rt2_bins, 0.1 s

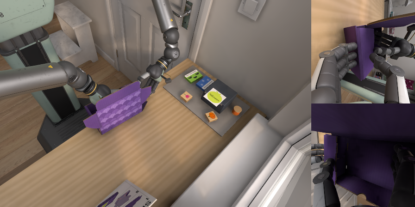R 450 134 838, 37 41 -83, 7 -91 -41, 126, tips 0 -75 145, 23 73 147, 0 73 146, -23 73 147. L 455 265 850, 5 -90 -43, -20 -43 88, 27, tips 0 23 145, 23 -22 146, 0 -22 147, -23 -21 146. Base. Camera 904 -109 1608, -38 41 -83, 69 72 5

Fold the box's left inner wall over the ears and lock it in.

0 128 128 128 128 128 128 0 128 128 128 128 128 128 128 128 128 128 128 128 129 126 128 127 127 125 200 128 128 128 128 128 128 128 128 128 128 128 128 128 128 128
